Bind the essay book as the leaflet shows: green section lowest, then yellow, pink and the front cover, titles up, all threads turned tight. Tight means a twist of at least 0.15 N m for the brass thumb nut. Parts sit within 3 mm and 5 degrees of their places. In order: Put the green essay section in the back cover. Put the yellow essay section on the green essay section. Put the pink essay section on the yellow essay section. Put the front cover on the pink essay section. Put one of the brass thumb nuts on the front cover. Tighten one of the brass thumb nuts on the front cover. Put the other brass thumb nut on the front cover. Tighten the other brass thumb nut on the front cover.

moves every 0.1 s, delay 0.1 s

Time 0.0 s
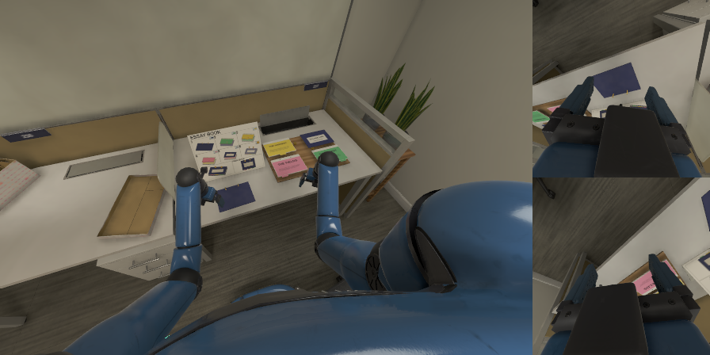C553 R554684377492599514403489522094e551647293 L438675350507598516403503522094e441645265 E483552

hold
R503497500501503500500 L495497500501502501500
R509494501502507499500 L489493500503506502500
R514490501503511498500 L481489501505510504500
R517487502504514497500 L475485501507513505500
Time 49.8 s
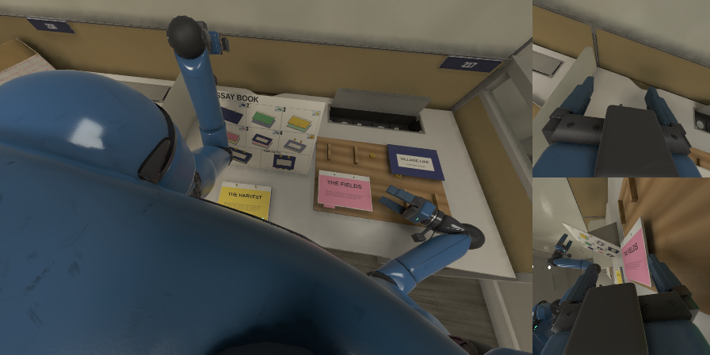C565 R607653308429525566529596496093e579645232 L453585409495553585600500506094e458629332 E532565

hold
R494505505
R489510511
R487511512500500501500
R487510512
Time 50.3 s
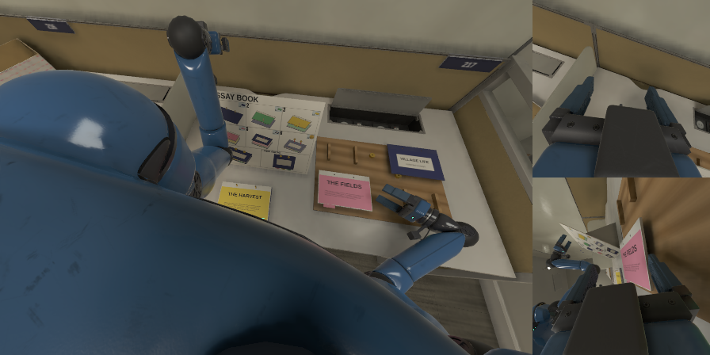C565 R605655310429525566529595496093e577645232 L453585409495553585600500506094e457629332 E532565

R488507511
R489504510500500500467
R494501506
R499497501500501500460
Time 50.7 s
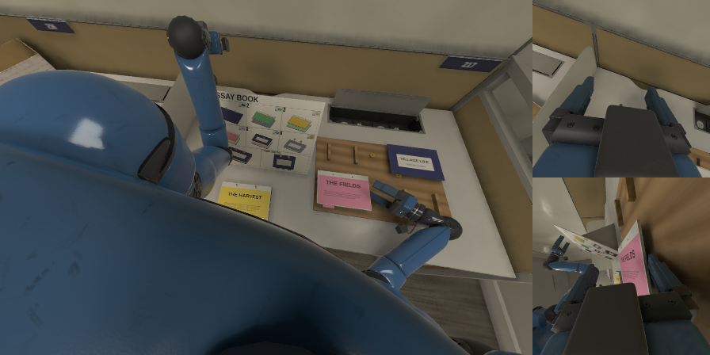C565 R599658315429524566528596495093e574646232 L453585409495553585600500506094e457629332 E532565

R501494500500501500460
R501493500500500500460
R501495500500500500467
hold
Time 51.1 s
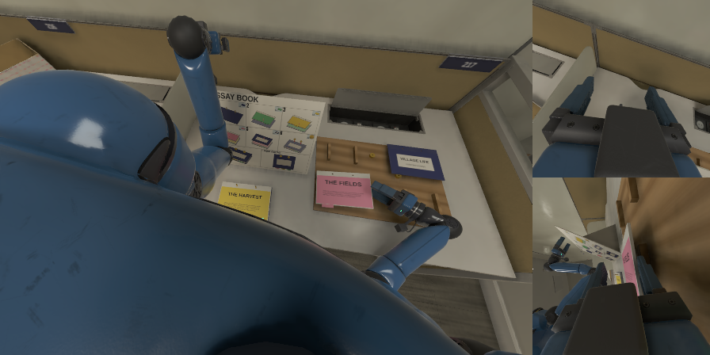C565 R599657315429524566529596495049e574646232 L453585409495553585600500506094e457629332 E532565

hold
R500500499500500500470
hold
hold
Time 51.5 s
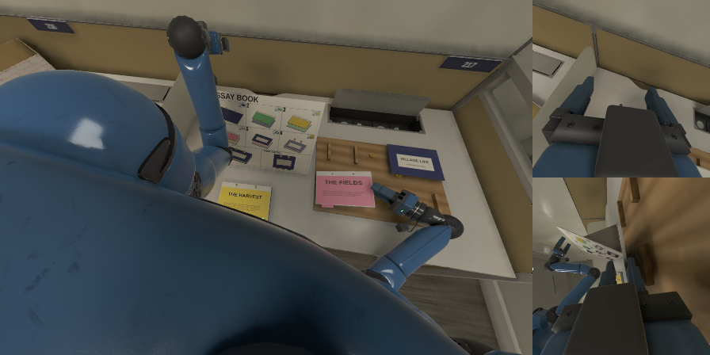C565 R599656315429524566529596495023e574646232 L453585409495553585600500506094e457629332 E532565

hold
hold
hold
R496487498501499500500
R489476494
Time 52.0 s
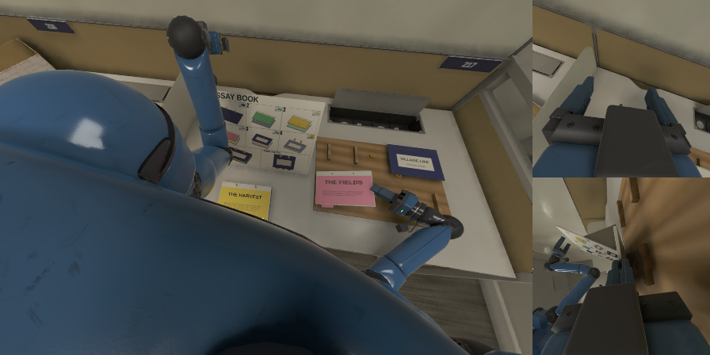C565 R599656315429525566529596495005e574646232 L453585409495553585600500506094e457629332 E532565

R474480484500499501500
R460488476501499503500
R454492473
R453493474501499503500
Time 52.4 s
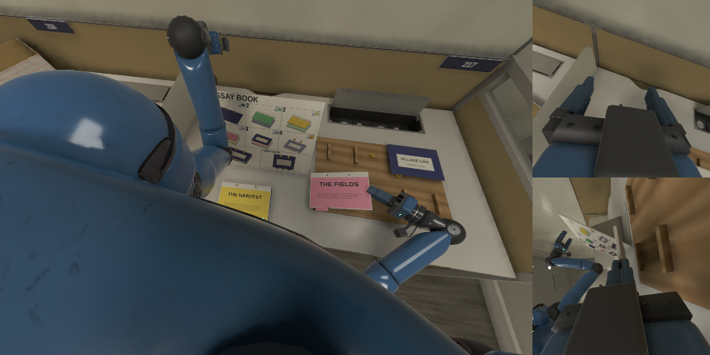C565 R589649309428524566528596496005e565648226 L453585409495553585600500506094e457629332 E532565

R451493479501499504500
R449494484501499504500
R447495487502499504500
R447496489502499504500
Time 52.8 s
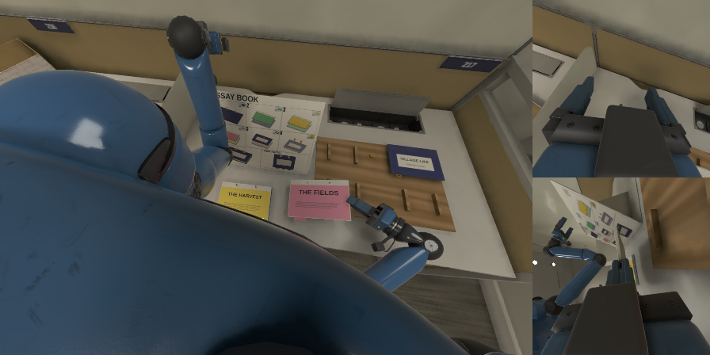C565 R567646299427521565524597497005e547649214 L453585409495553585600500506094e457629332 E532565

R447498490501499504500
R447499490501499504500
R447501491501499503500
R447503494500499503500
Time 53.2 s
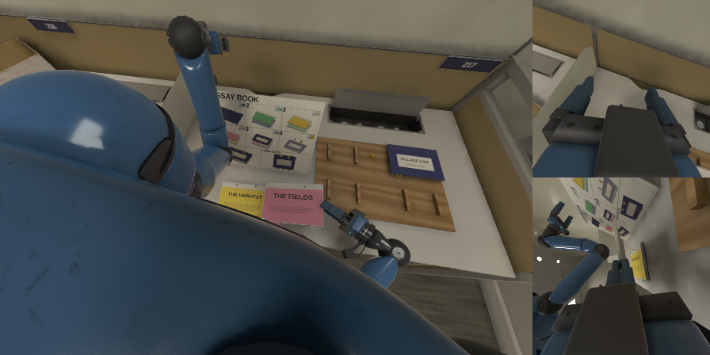C565 R543645294426516565520598499005e534645197 L453585409495553585600500506094e457629332 E532565

R447506499500499504500
R449509503500499503500
R451511508500498503500
R453512511
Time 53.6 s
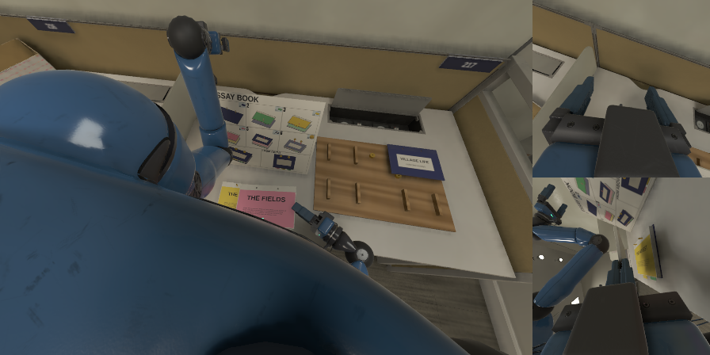C565 R520647294425513565516599498005e541640179 L453585409495553585600500506094e458629332 E532565

R456518509500499502500
R462523504500499502500
R477524501
R492522500
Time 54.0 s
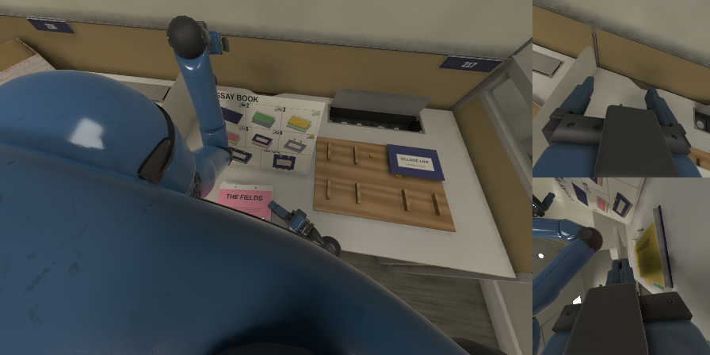C565 R501655297423511563513599499005e558642181 L453585408495553585600500506094e457629332 E532565

R499514501
R500507501
hold
R500500500500500501500
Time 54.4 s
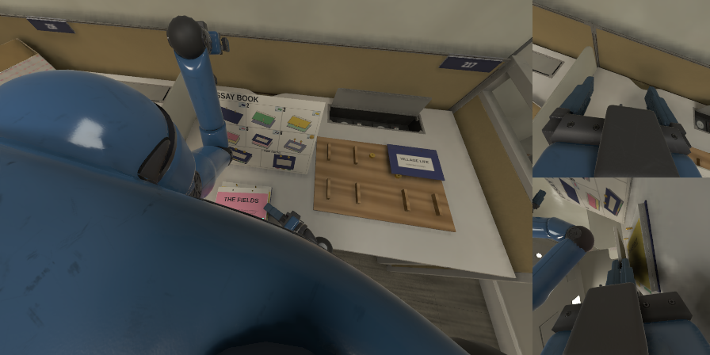C565 R499661297423511563513599499005e560642182 L453585409495553585600500506094e457629332 E532565

hold
hold
hold
R502500506501501502500
R504500513501502502500
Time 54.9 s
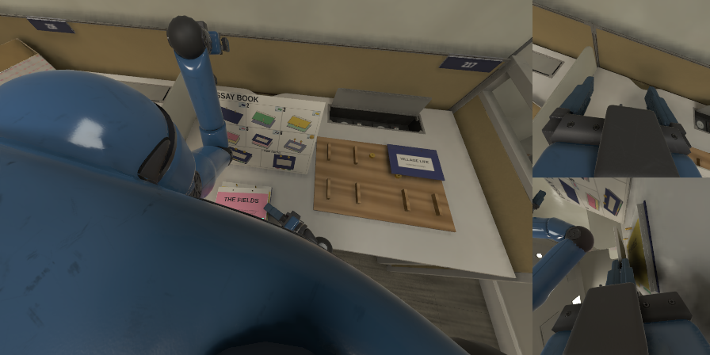C565 R499662297423511563513599499005e560642182 L453585409495553585600500506094e457629332 E532565

R504499514
R503499511500501501500
R502500507
hold
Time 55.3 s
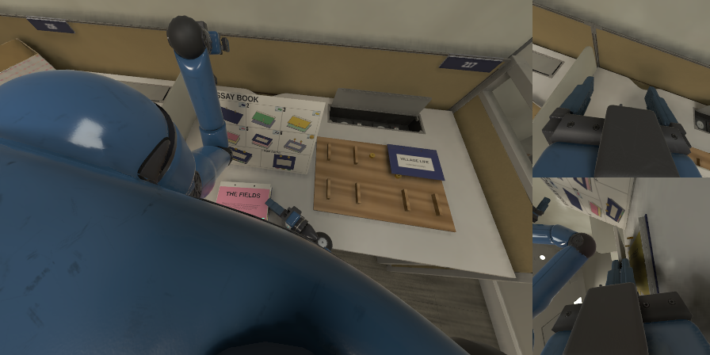C565 R500662302424509565511599499005e558644186 L453585408495553585600500506094e457629332 E532565

R501500501
R501501501
R500502500
R500503500
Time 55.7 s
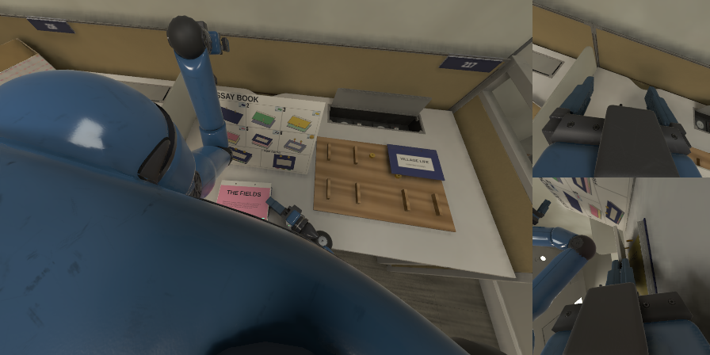C565 R501662303424509565511599499005e557644187 L453585409495553585600500506094e457629332 E532565

R500504500
R500504500
hold
R500500500
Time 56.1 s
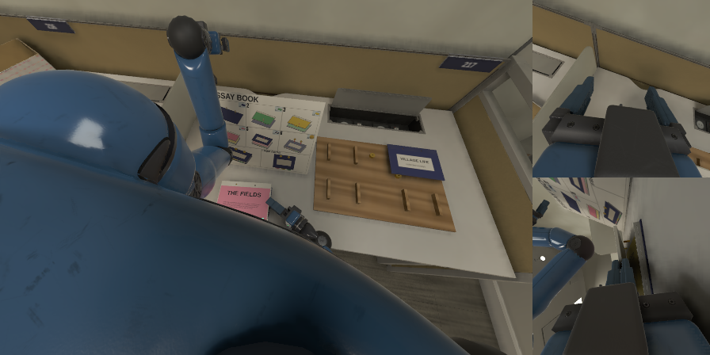C565 R501664303424509565511599499005e557644187 L453585409495553585600500506094e457629332 E532565

hold
hold
R500500499500501500524
R499500499500501499500
R498500499499500493500
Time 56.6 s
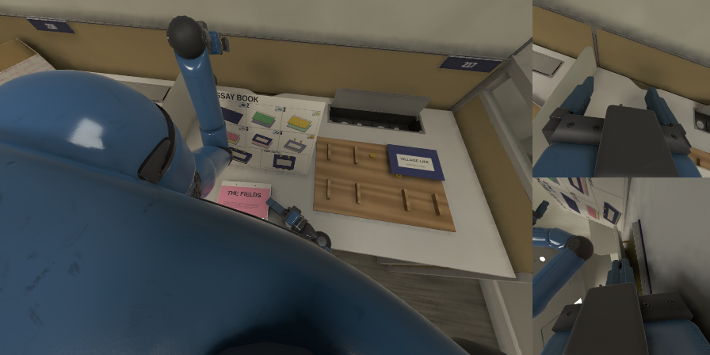C565 R501665303425509566512599499005e557644187 L453585409495553585600500506094e457629332 E532565

R498500500499500487500
R498500500498500484500
R498500500498500482500
R499500500498500482500
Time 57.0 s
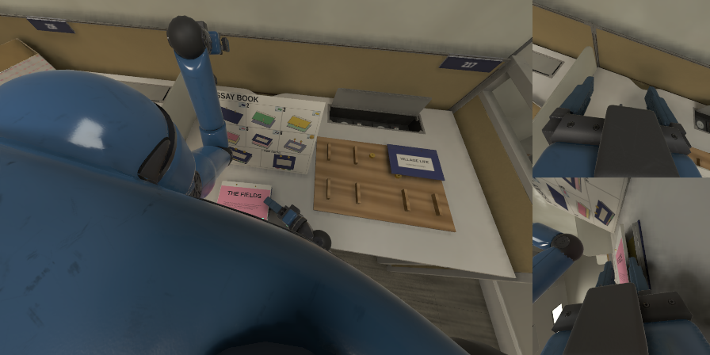C565 R500665303428526565531595497029e559644187 L453585409495553585600500506094e457629332 E532565

R501500500498500482500
R503500500498500483500
R504500500498500485500
R507501499498500489500
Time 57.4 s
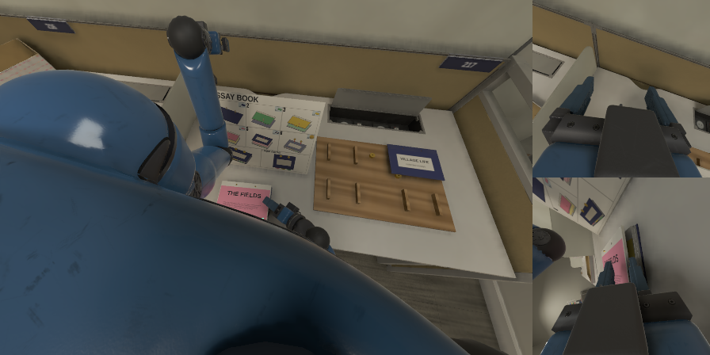C565 R500665303438545564555583494029e561645189 L453585409495553585600500506094e457629332 E532565

R509500499499500493500
R511500499
R511500499
R506500499
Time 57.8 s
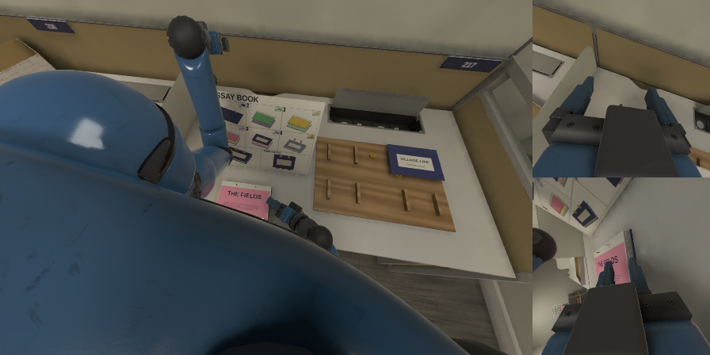C565 R505665303442551563562578493029e561645190 L453585409495553585600500506094e457629332 E532565

R502500499
hold
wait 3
R500501500
hold
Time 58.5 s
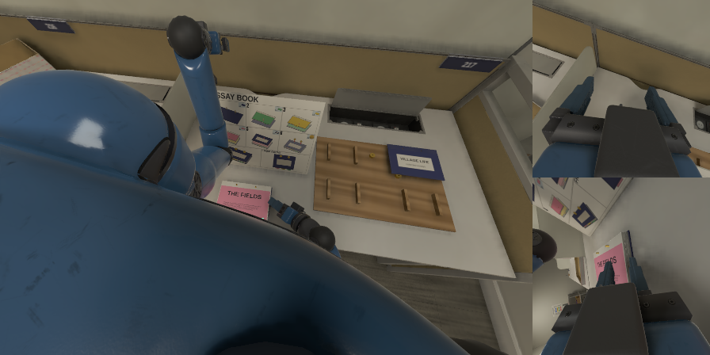C565 R506665303442551563562578493029e560645189 L453585409495553585600500506094e457629332 E532565

hold
R500500500
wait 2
R505489501500501499500 L511491502503500498500
R512480503499502497500 L523481505507500495500
R528485505497505494500 L533472506510501493500
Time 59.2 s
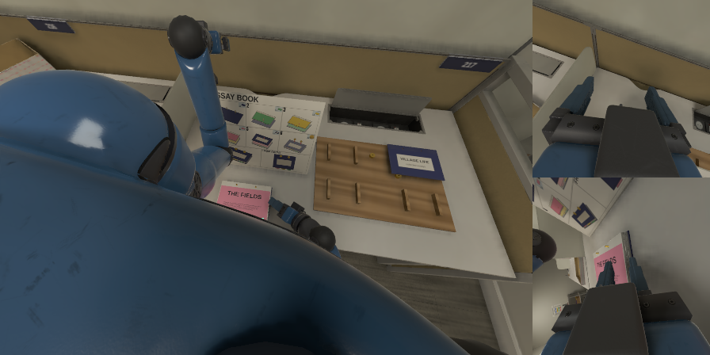C565 R507664303443552564562578493029e560645189 L455584409496552586600499505094e459629332 E532565

R544495507496507491500 L540468505511501491500
R552501506495508489500 L543465503512502489500
R554504503494509489500 L544464500512502488500
R554504501495509489500 L543464497512503488500
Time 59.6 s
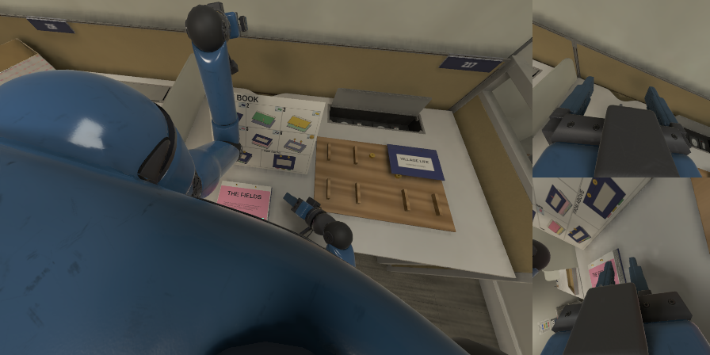C565 R523660305456562565570569483029e554645190 L472570411503537593599485503094e467625336 E532565

R554502500495509489500 L543465495511504488500
R555500500495509489500 L543466492510504487500
R555499499495508490500 L545469489509505486500
R555497496494508490500 L546472487508506486500
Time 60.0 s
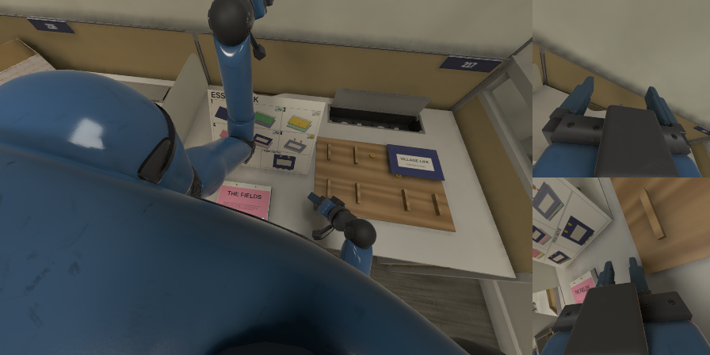C565 R547661306475572565577555468029e548646194 L491555409513520597594466494094e479621337 E532565

R554495494494509490500 L547475485506506485500
R553494492495509490500 L548481482504507485500
R553493490495508490500 L549487480502508486500
R553492489494508490500 L550494479499509487500
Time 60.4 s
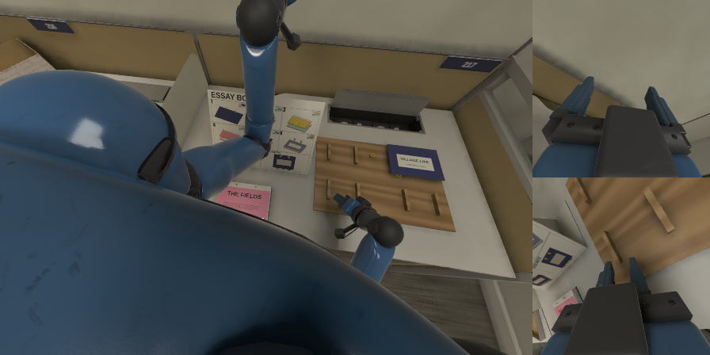C565 R571659303493579561579541455029e545648202 L512544403525506597583447482094e491619335 E532565

R552491487494508490500 L550501479497509488500
R551489485494508490500 L549510480495509490500
R550487483493509490500 L547517480493509492500
R549486481493509490500 L544524480491508495500
